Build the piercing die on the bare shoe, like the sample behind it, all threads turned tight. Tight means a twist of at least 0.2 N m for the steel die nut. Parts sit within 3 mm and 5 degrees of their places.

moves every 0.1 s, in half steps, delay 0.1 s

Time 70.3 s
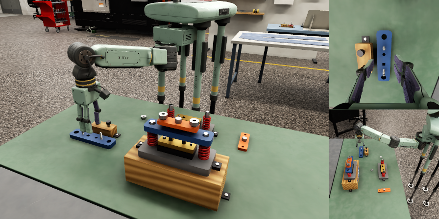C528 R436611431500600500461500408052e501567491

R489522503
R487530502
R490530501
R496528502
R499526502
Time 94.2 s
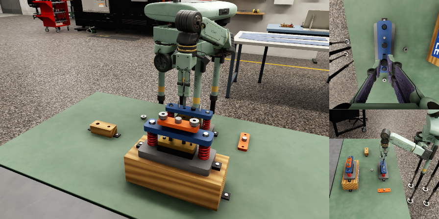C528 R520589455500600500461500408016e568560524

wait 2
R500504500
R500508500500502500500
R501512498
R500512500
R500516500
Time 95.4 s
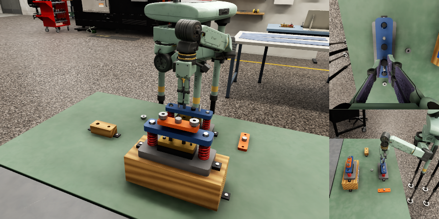C528 R520597455500600500460500408016e570564524

R500524500
R500516500
R500508500
hold
hold
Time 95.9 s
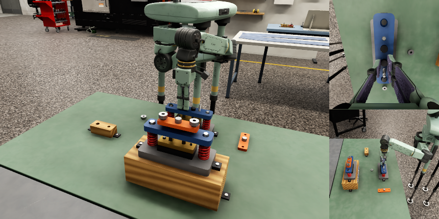C528 R520602455500600500460500408016e572567525

R500502500500500500512
hold
hold
hold
hold
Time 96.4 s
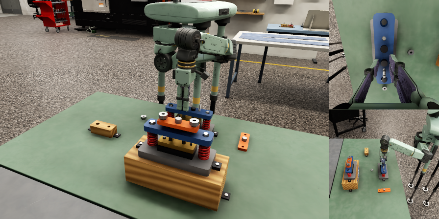C528 R520603455500600500460500408028e572567525

hold
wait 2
R500488500
R500474500
R503456499500502500500
R509446496500508500517
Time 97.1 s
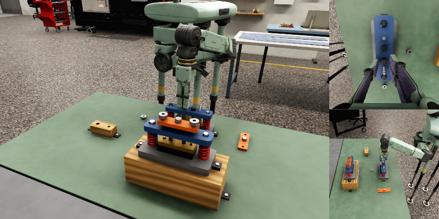C528 R520599455500600500460500408028e571566525

R522456490500520500500
R539476481500532500500e497486505
R557492473500546500500e500488507
R573496466500558500500e502500504
R581502464500566500500e502510497
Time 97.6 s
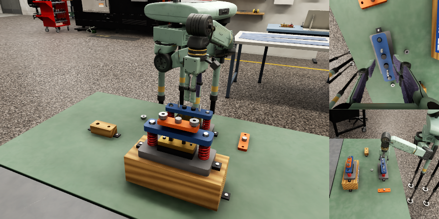C528 R532591450500600500431500427045e570561525

R585508461500570500500e499496502
R585520461499570497500
R585532461498570499500
R583550460498570499500
R580558461498568499500
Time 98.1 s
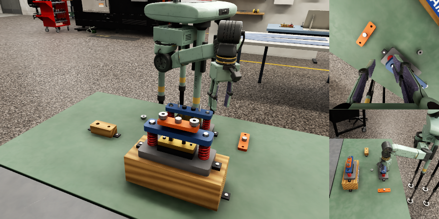C528 R553596440499600501403499477045e570564524

R577562464498566499500
R570560467498560499500
R560552472499550497500
R548544477499542497500
R530536485498526499500
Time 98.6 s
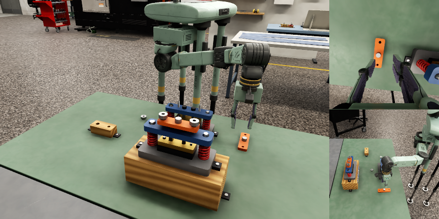C528 R572612432500600501406500533045e569574518

R514530492498512499500
R504520498
R498512499498502499500
hold
hold
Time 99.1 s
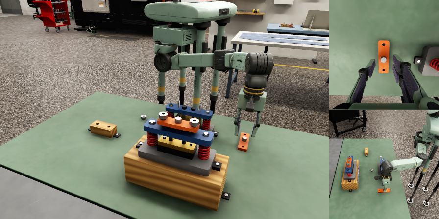C528 R574617430500600500408500539045e569576518

hold
R501510498
R499522497
R499532497
R500534500
R502528501
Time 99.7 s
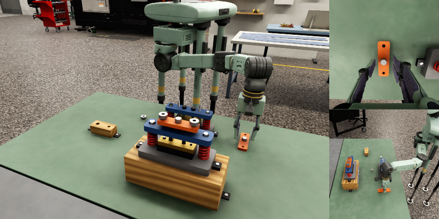C528 R574621430500600500408500538045e570578518

R500516500
R500508500
hold
R500500500
R498498499500500500477
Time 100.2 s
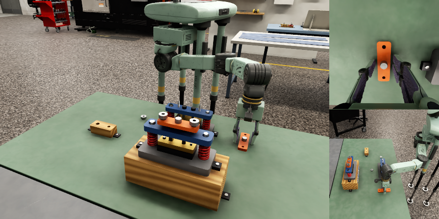C528 R574625430500600500408500538045e571580519

hold
R500500500
hold
hold
hold
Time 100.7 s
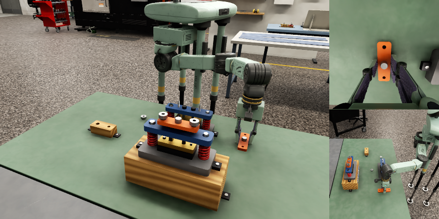C528 R574625430500600500408500538032e571580519

hold
hold
hold
hold
R500488500
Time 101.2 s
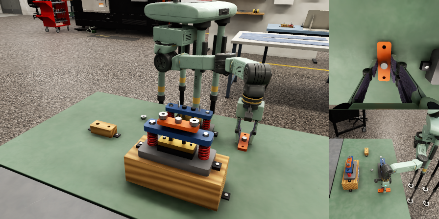C528 R574625430500600500408500538031e571580519

R497472501500498500500
R487452506500490500500
R474434513500478500500
R461420519500464500500
R449412524502454501500
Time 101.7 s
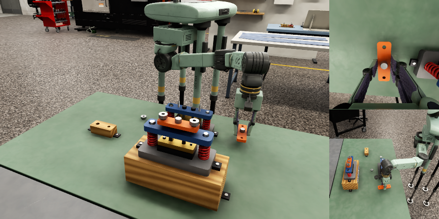C528 R569612432500600500403501524031e570573520

R442412529502448501500
R436418530500444500500
R430430533500436500500
R423446536502430501500
R420466539502426501500
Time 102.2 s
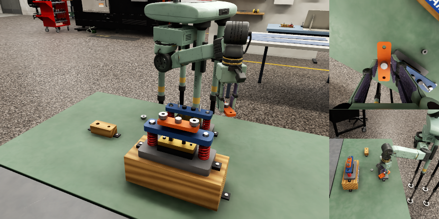C528 R553594440501600500403501476031e569564523

R420482539500426500500
R421492537499428502500
R423496536501430503500e501494505
R430496533501436503500e500498500
R440498528502446501500e498504496
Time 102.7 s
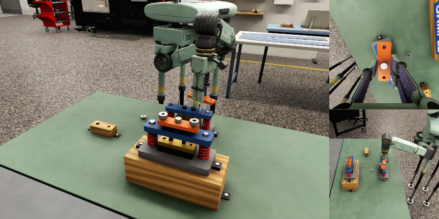C528 R533590450500600500438500422031e569558527

R456506520502460501500e499506495
R474514513500476500500e503506499
R488516505500488500500e502498504
R497512501e502492508
R500506500e500492507
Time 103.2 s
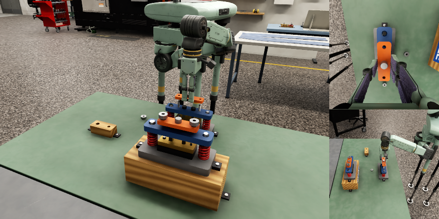C528 R524593453501600500461500408031e569559527

hold
hold
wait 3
R501502498
R499508497500498500500
R499510497
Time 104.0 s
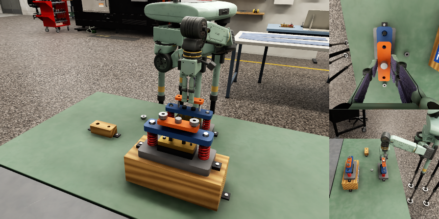C528 R524593453500600500460500408031e569558527

R500512500
R501514503
R500520500
R500520500
R500516500
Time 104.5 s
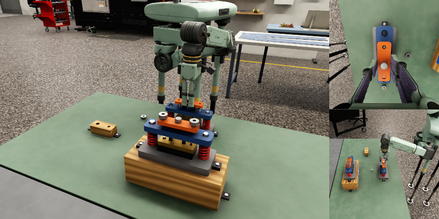C528 R524598453500600500461500408031e570560527

hold
hold
R500502500500500500510
hold
hold
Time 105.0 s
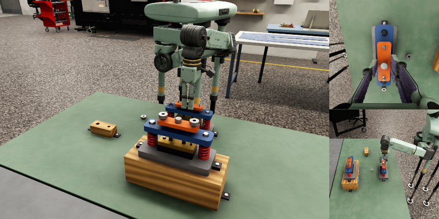C528 R524600453500600500461500408032e571561527

hold
hold
hold
R500486500
R499472502500500500496
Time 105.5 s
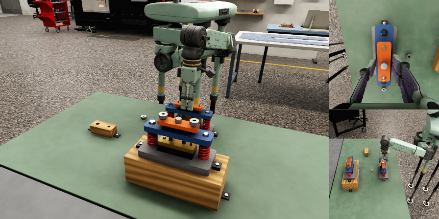C528 R524600453500600500461500408042e571561527

R490458506e490488494
R476454509500496500500e487490490
R448466521500492500500e486498485
R426486531500488500500e486498485
R408506539500486500500e483498481
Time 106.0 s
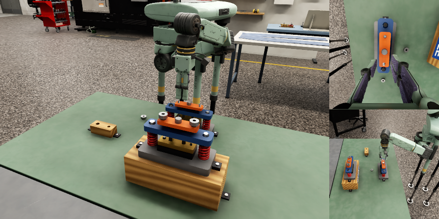C528 R517590456500600500465500406038e568558525

R401518542500484500500e480504475
R404534541502484501500
R414546536502486501500
R425560533501488503500
R432570530501488503500
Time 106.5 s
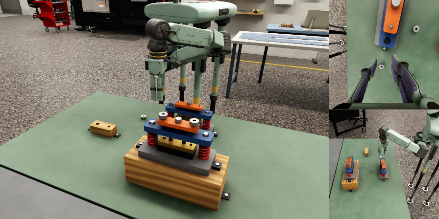C528 R492598467501600500478500402038e563559520

R439572525499490502500
R445570523500492500500
R462558517502494501500e490522478
R481542510
R495524501
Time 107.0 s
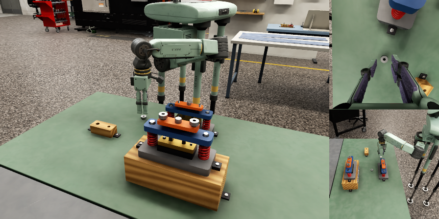C528 R479616473500600500486500401038e559562513

R500512500
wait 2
R500500500
hold
R500502500
R498512499
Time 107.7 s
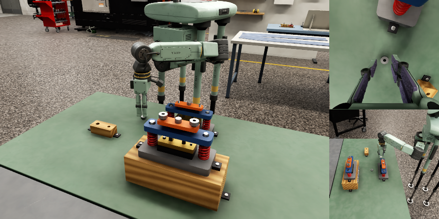C528 R478619473500600501486500401038e559564513

R498522499
R500524500
R500520500
hold
R500502500
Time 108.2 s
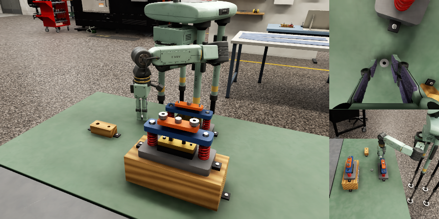C528 R478623473500600501486501401038e559566512

R500500500498500499477
hold
R500500500500500500500
hold
hold
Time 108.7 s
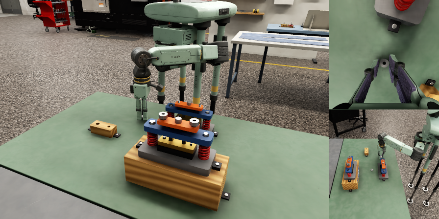C528 R478624473500600500486500401023e559566512

hold
hold
R500500500500500500492
hold
hold
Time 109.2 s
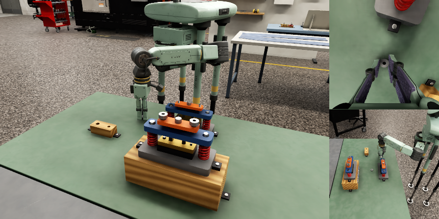C528 R478624473500600500486500401022e559566512

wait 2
R501486498
R504468498500498500500
R517446494500490500500
R533428487500482500500
R547414479500476500500
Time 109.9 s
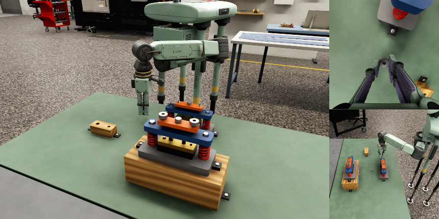C528 R481615472500600500490500400022e560563514

R555408477500472500500e512480523
R557418478500472500500e513498514
R555436477501470498500e509498512
R565446471501464498500e512492516
R577454466501460498500e515496518
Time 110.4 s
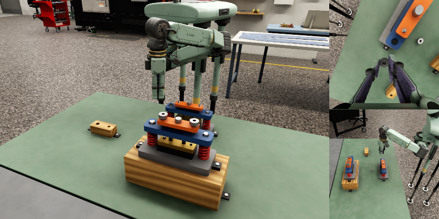C528 R495594465500600500517500401022e563558519

R582468467500458500500e517496522
R573486471500462500500e516496521
R555502477498472499500e513500514
R533512487499484497500
R515516495
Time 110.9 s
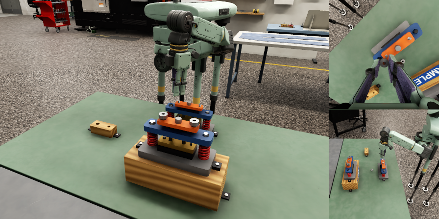C528 R513589458499600500547500412022e567558524

R504516498500498500500
hold
hold
hold
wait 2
R500506500
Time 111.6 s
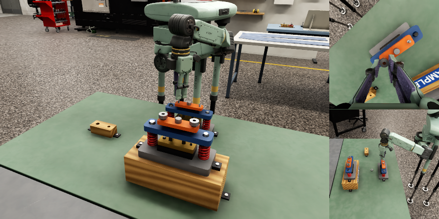C528 R514592458500600500549500413022e568559525

R500510500
R500510500
R500510500
R500510500
R500508500
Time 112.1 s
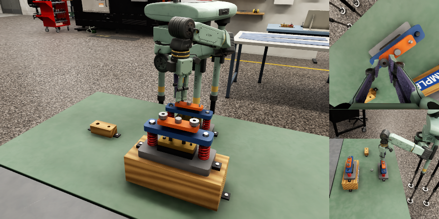C528 R514594458500600500549500413022e568560525

hold
hold
R500502500500526500490
R499502502500558500500
R499502502500586500500e502502501
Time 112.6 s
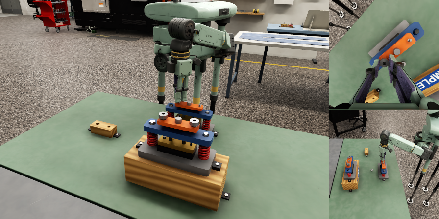C528 R514595458500600500537500407022e569561524

R499502502500606500500
R500502500500614500500e501506498
R500502500500616500500e502502501
R500502500500618500500
R500502500500618500500e502500501
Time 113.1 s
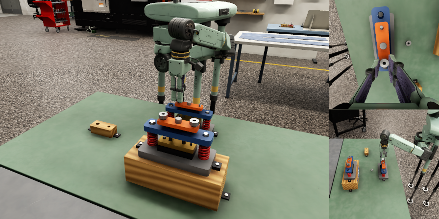C528 R514595458500600500443500418022e569562524

R500502500500616500500
R500502500500614500500e501496503
R500502500500618500500e500500500
R500502500500616500500e501498503
R498502499500616500500e499504497
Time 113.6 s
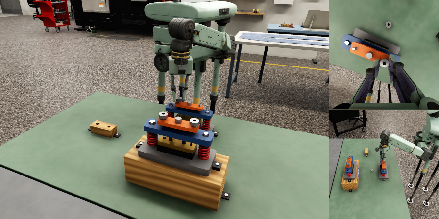C528 R515595458500600500402500521022e569562524

R498502499500616500500e499504497
R498502499500616500500e498498499
R498502499500618500500e500498500
R498502499500618500500e499496502
R498502499500620500500
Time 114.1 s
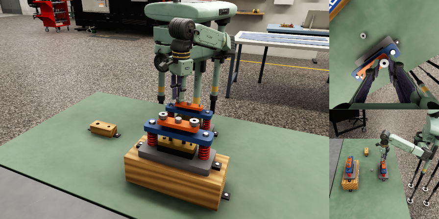C528 R515595458500600500470500595022e569562524

R498502499500620500500e498498499
R498502499500618500500
R497502501500614500500e499496502
R497502501500616500500e498498499
R497502501500616500500e500498500
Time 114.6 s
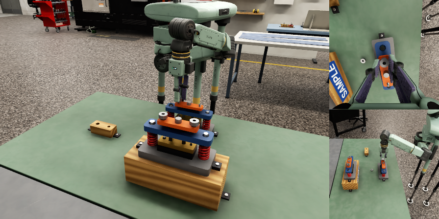C528 R515595457500600500562500578022e569563524

R497502501500616500500e499502497
R497502501500616500500e501506498
R497502501500616500500e501498503
R497502501500610500500
R499502502500598500500
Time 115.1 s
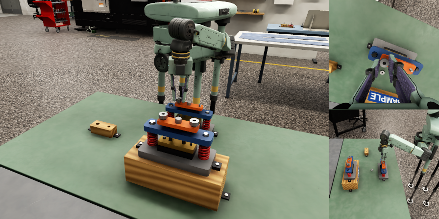C528 R514595457500600500599500484022e569563524

R499502502500558500500
R499502502500520500500
hold
hold
R499502502500460500510e499482509
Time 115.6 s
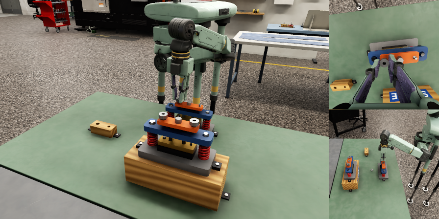C528 R514595457500600500587500450022e569566522

R499500502500418500505
R500496500500392500500
R501494498500384500500
R500496500500378500500e498482508
R500498500500380500500e501496503
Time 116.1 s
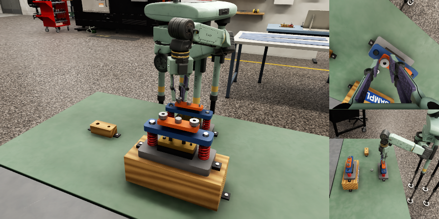C528 R514595457500600500595500530027e568559525

R500500500500380500500e500502500
R503500499500378500500e500500500
R500500500500376500500e500502500
R500500500500378500500e500500500
R500500500500378500500e502502501
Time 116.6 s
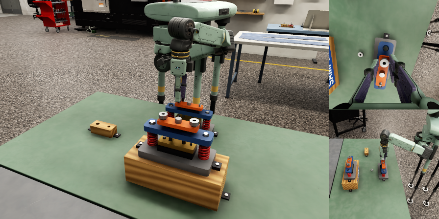C528 R514595458500600500515500599027e568558525

R500500500500378500500e502500501
R502500501500376500500e502502501
R502500501500380500500e501500503
R500500500500378500500e500500500
R500500500500378500500e500500500
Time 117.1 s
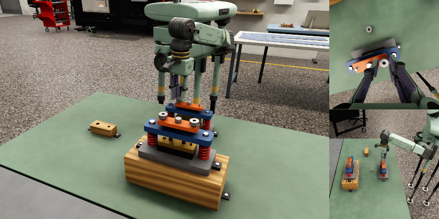C528 R515595458500600500412500548027e568558526

R500500500500380500500e502502501
R500500500500380500500e501504498
R500500500500378500500e500500500
R500502500500378500500e500500500
R500500500500378500500e500500500
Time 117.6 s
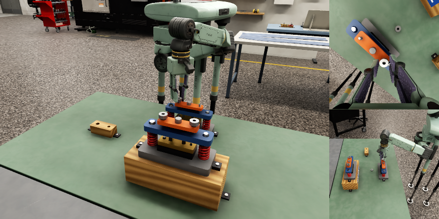C528 R515595458500600500412500452027e568559526

R500500500500380500500e501502498
R499500502500388500500e500500500
R499502502500410500486e500500500
R500502500500480500500
R501502498500556500500
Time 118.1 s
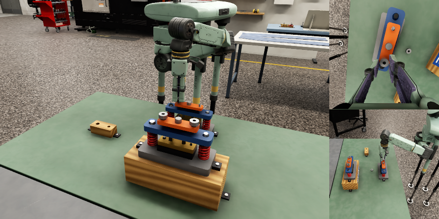C528 R514595458500600500486500401023e569559526

R500502500500600500500
R500502500500620500500e500510493
R500502500500624500500
R500502500500622500500e498498499
R500502500500624500500
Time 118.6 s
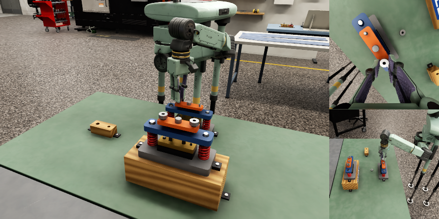C528 R515595458500600500407500465022e569563524

R498502499500620500500e499494502
R498502499500620500500
R498502499500620500500e498498499
R498502499500620500500e499498502
R498502499500624500500e500494504
